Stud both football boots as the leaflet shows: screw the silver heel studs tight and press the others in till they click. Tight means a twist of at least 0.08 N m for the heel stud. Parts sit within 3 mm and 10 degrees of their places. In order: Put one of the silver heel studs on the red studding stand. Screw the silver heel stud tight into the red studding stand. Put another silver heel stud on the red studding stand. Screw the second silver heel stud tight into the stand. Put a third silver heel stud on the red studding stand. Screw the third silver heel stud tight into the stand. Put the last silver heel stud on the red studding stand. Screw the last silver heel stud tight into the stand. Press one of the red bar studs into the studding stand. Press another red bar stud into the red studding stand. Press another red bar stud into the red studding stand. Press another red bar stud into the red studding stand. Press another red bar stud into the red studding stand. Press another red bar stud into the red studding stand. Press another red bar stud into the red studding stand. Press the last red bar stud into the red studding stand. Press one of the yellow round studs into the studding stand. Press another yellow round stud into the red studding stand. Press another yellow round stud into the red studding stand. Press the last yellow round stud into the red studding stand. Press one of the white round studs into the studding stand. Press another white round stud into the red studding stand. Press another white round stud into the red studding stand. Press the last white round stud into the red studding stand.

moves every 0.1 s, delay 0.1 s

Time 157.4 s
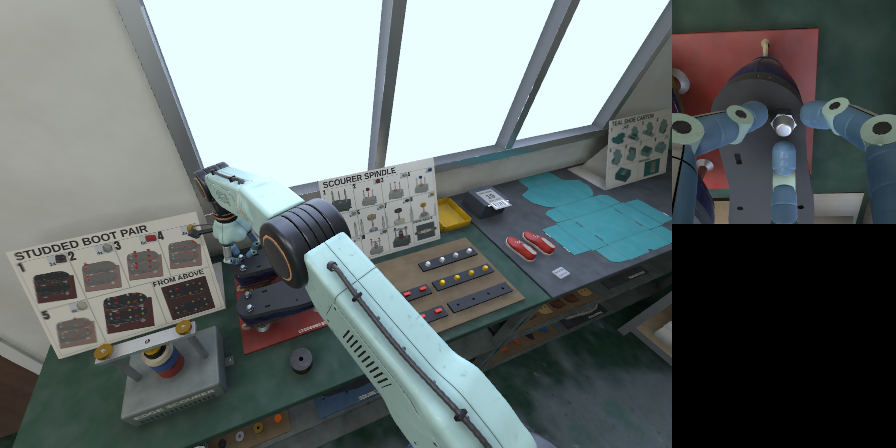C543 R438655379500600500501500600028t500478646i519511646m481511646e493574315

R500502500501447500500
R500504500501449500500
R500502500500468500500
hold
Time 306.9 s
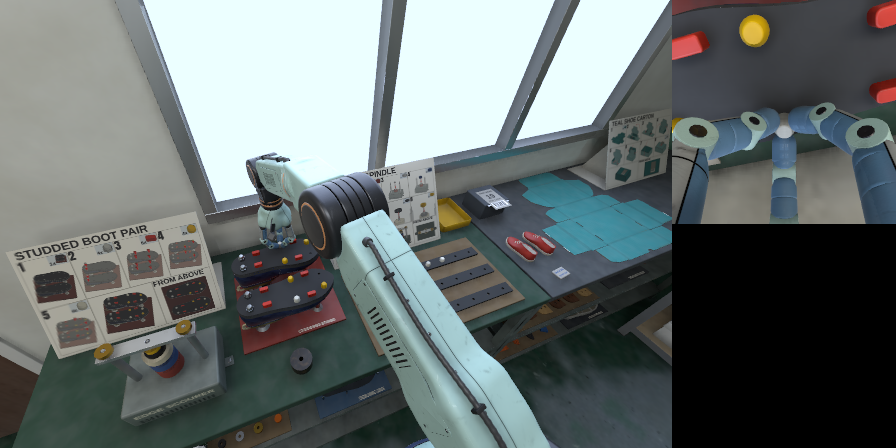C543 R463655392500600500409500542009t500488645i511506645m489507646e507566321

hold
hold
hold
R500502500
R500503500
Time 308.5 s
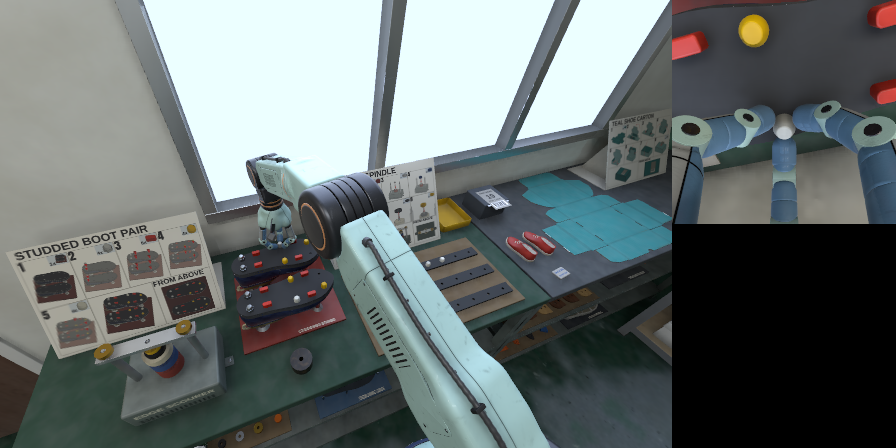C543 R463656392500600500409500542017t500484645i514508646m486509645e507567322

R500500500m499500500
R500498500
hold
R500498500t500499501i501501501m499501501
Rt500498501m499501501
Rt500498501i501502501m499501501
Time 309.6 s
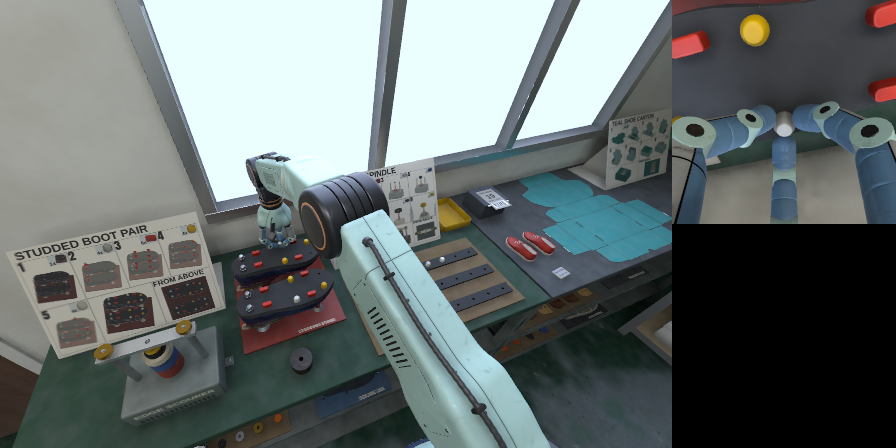C543 R463655392500600500409500542014t500486647i513507647m487508647e507566321

Rt500503499i496497498m504497498
Rt500510495i487492492m513492492
Rt500516490i479488485m521488485
Rt500518489i477487484m523487484
hold
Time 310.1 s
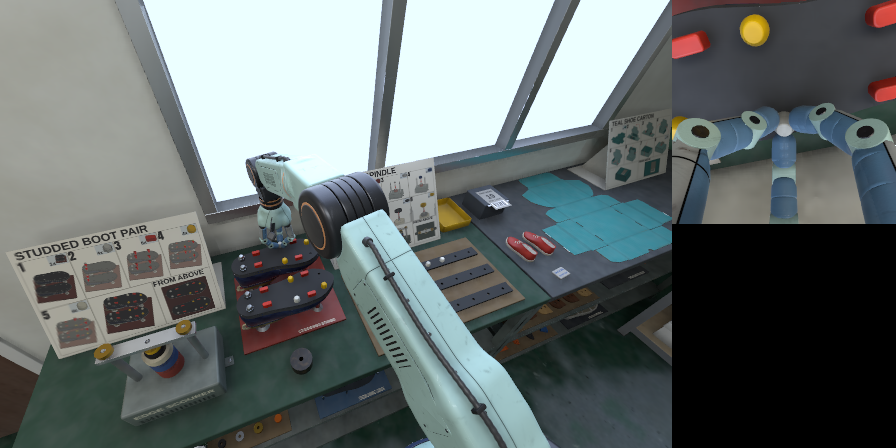C543 R463655392500600500409500542009t500488646i511506646m489507646e507566321

hold
R500504500t500518489i477487483m523486483
R500507500m524486482
R500511500i476487483
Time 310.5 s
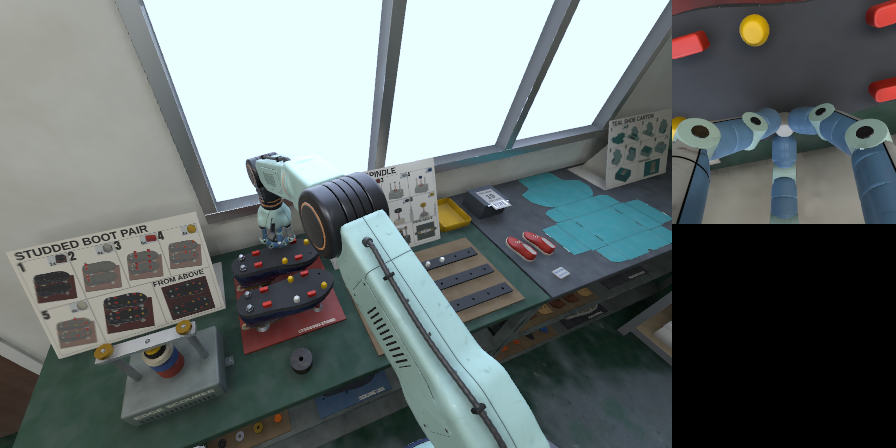C543 R463655392500600500409500542008t500489645i511506645m489507646e506566322

R500513500
R501513500
R501512500
R500508500
R500503500
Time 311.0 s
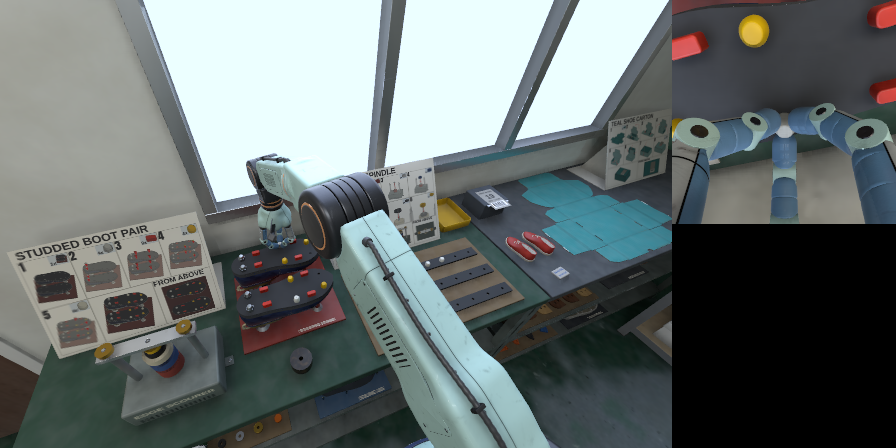C543 R463656392500600501409500542008t500489645i511506645m489507645e506567322

R500500500
R501497500
hold
hold
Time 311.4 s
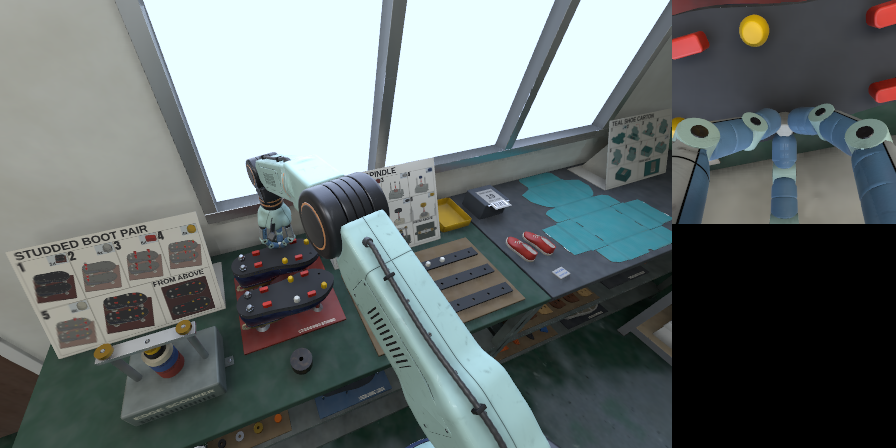C543 R464655392500600500409500542008t500489645i510506645m489507645e507566321

R500499500t500514493i482489488m518489488
R500500500t500505498i493496497m507496497
Rt500499500i501501500m499501500
R501498500t500497500i502502500m498502500
R503488500t500497499i503502499m497502499
R509478500500499500500
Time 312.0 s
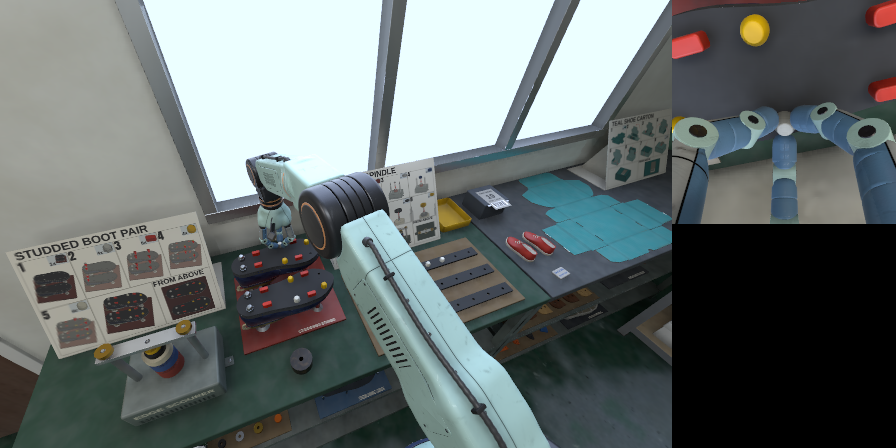C543 R464654392500600500409500542013t500486646i513507646m488508646e507565321

R527480502500498500500t500497500i503501500m498501500
R547488504500497500500t500497501i502501501m498501501
R558494505500497500500t500497501i502501501m498501501
R560498504500497500500
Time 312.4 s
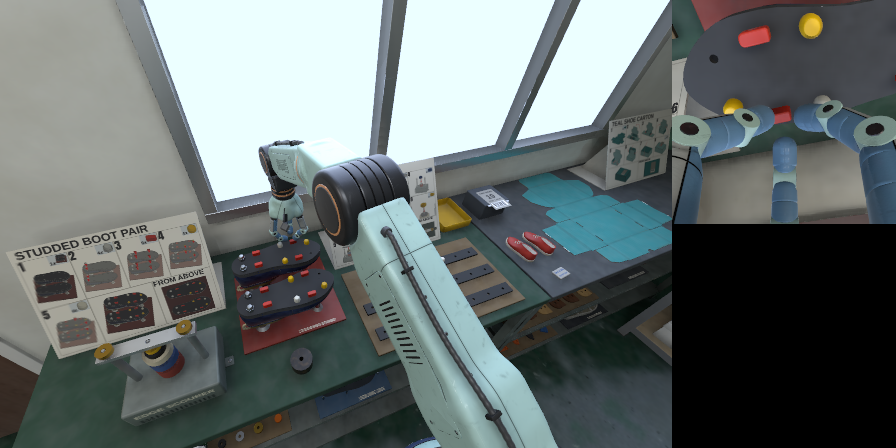C543 R478647393500600501408500539019t500483646i515509646m485509646e517554320

R561500504500497500500
R560501505500497500500
R560505505500497499500
R559509504499497499500
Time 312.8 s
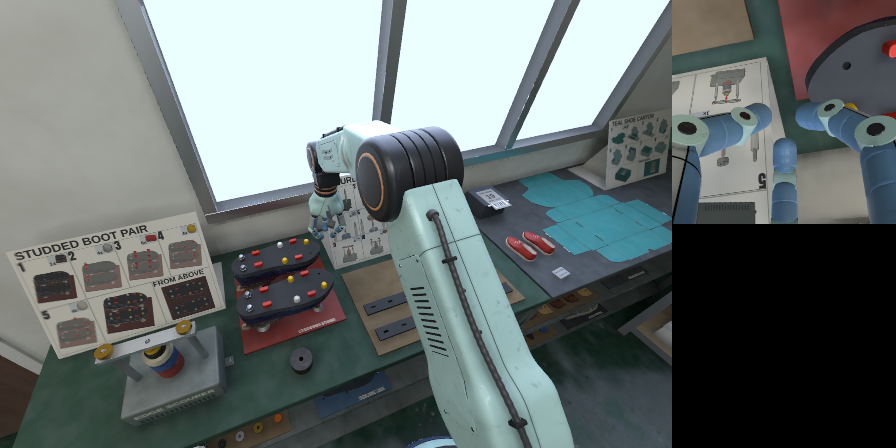C543 R505647395499600501406499534021t500481646i516509646m484510646e530547320

R560513504499497499500
R559516505500497499500t500499500
R558517505500496500500
R558518504500496500500
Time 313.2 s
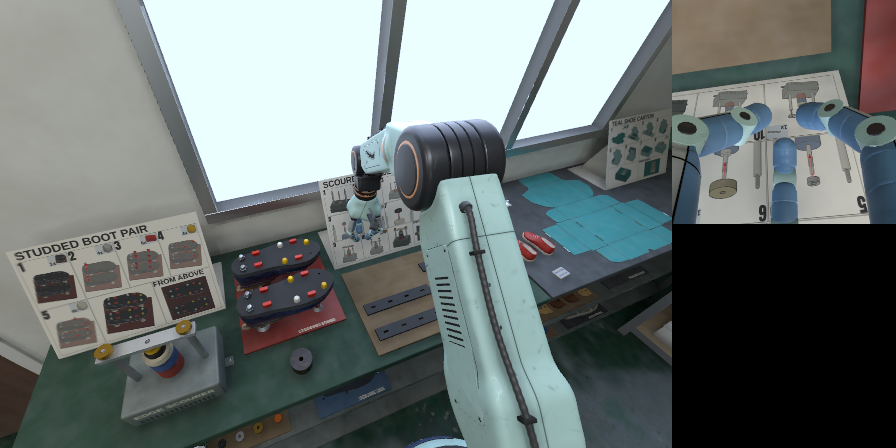C543 R531653396500600500404500530022t500481646i516509646m484510646e542547323

R558518504500497499500
R559518505501497499500
R558518504501497499500
R558518504500497499500
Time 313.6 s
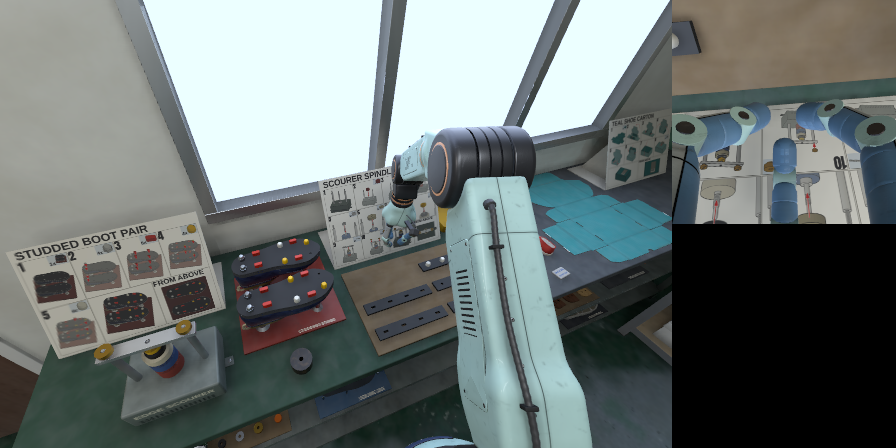C543 R557661398500600500403500524022t500481646i516509646m484510646e554551326

R558517504500497500500
R558517504500497500500
R557518504501497499500
R553519504501497499500
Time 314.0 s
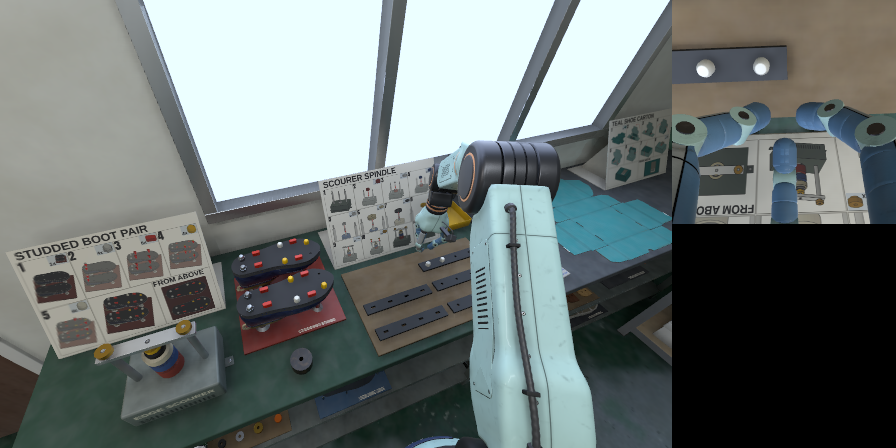C543 R582669399499600499402500520022t500480646i516509646m484510646e567560330

R537522503
R518524502500499499500
R506516501
hold
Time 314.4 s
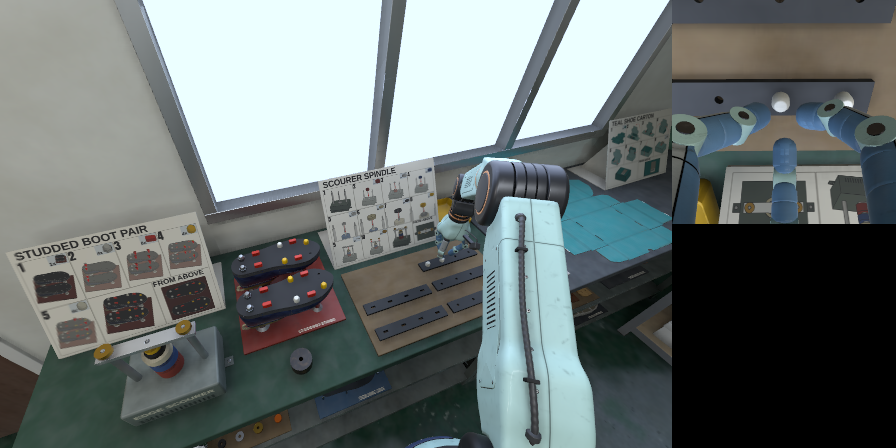C543 R596678400500600499401500517022t500480646i516509646m484510646e573568332

hold
hold
R500508500
R500515499
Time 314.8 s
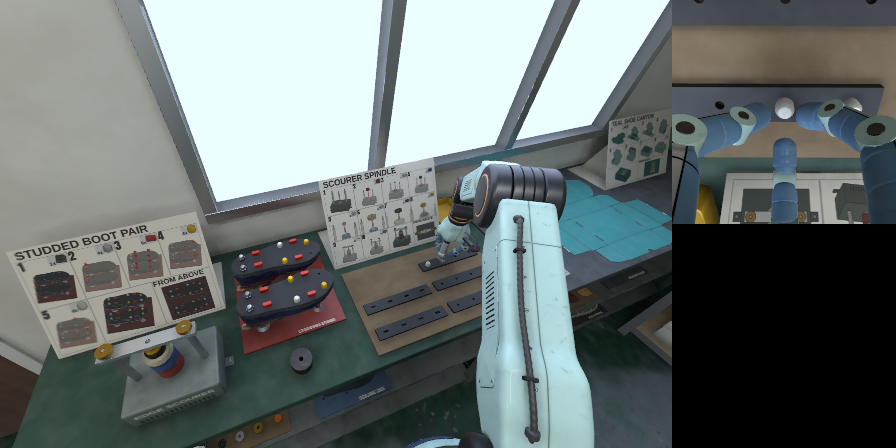C543 R596679401500600500401500517022t500480646i516509646m484510646e573569332

R499514499
R499509500
R500505500
hold
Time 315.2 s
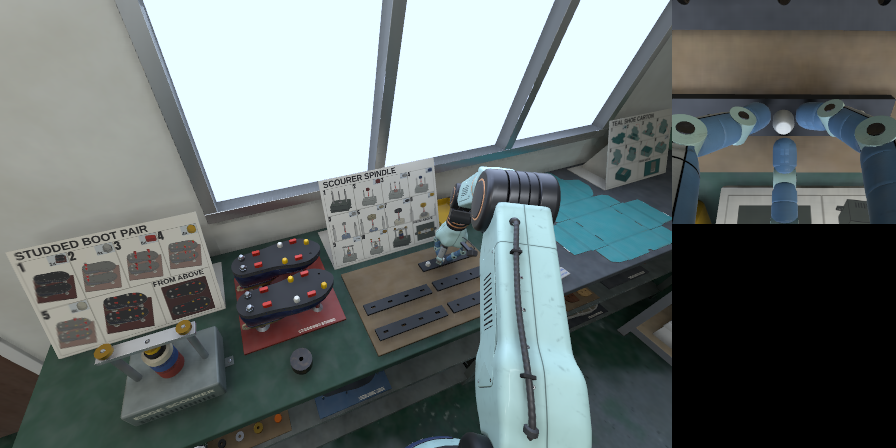C543 R596684400500600500401500517022t500480646i516509646m484510646e573571333

hold
hold
Rt500504500i496498500m503498500
hold
Rt500504500i496498500m503497500
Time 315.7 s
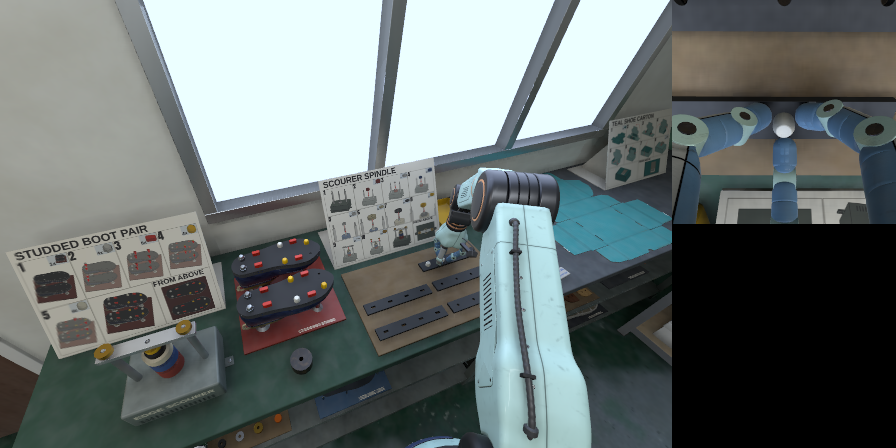C543 R596684400500600500401500517017t500483646i514508646m486509646e574571333

Rt500504500i496498500m503497500
Rt500504500i496498500m504498500
Rt500501500i498499499m502499499
Rt500504498i493496496m507496496
Rt500508495i488493492m512493492
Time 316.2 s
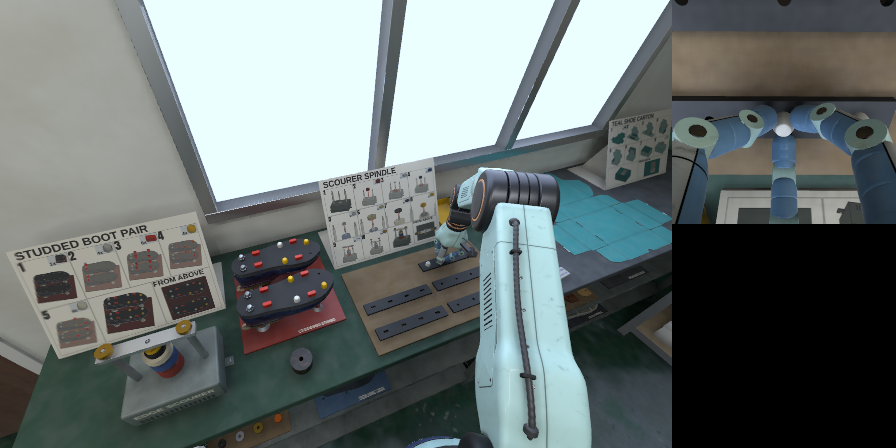C543 R596684400500600500401500517013t500485647i512507647m487507647e574571333

R500498501t500510494i487492492m513493492
R500493500t500509495m512493493
R499485500i488493493
R497476499
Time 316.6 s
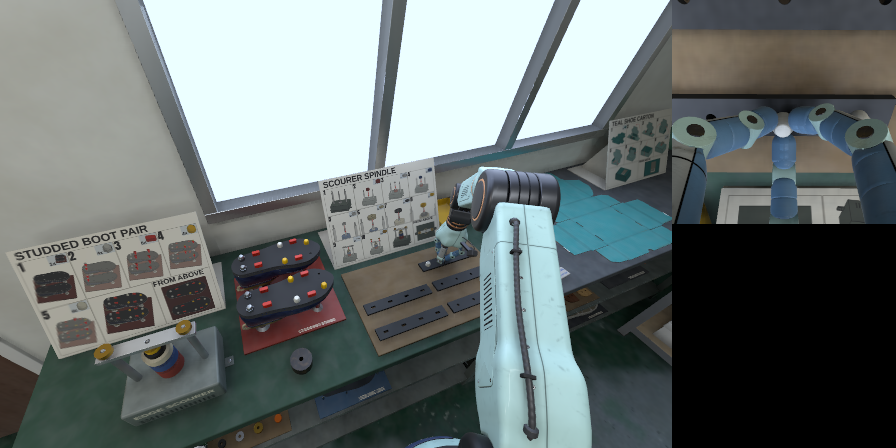C543 R596682400500600500401500517011t500486646i511506646m489507646e573569332

R489472497
R476476492
R465480488
R460483487
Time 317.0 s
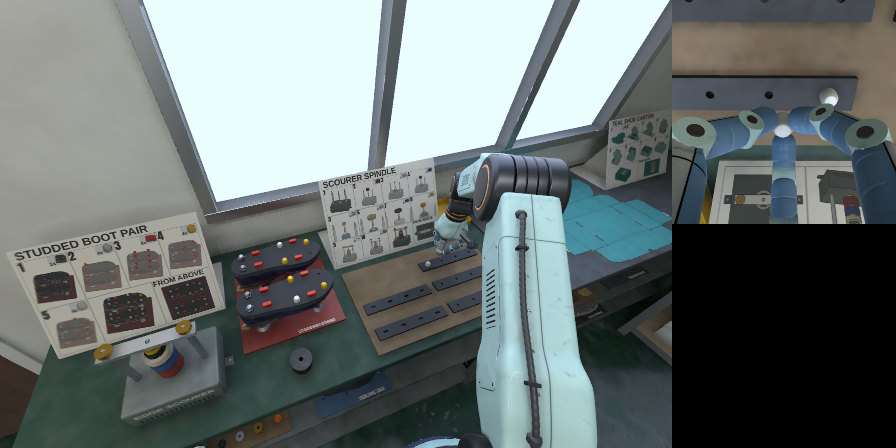C543 R588672398501600500401501517011t500486646i511506646m489507646e567558329

R460485487
R461486487
R461486487
R459486486
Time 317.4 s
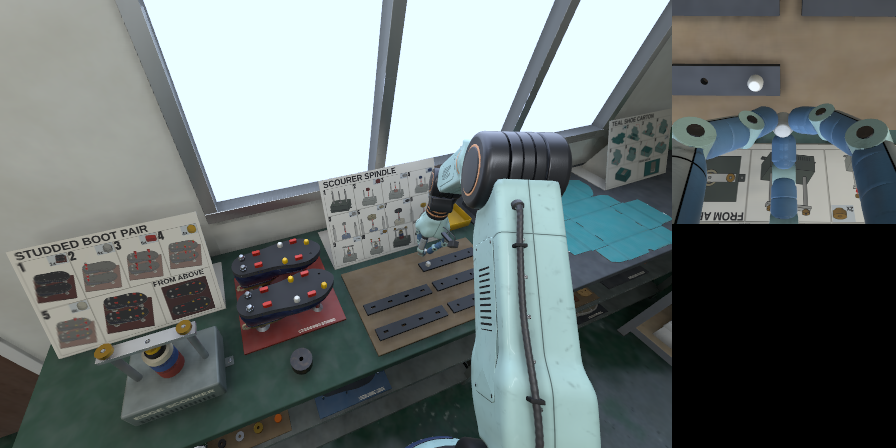C543 R571665392501600500401501517011t500486646i511506646m489507646e558548324

R460486486
R460486486
R460486486
R460486487
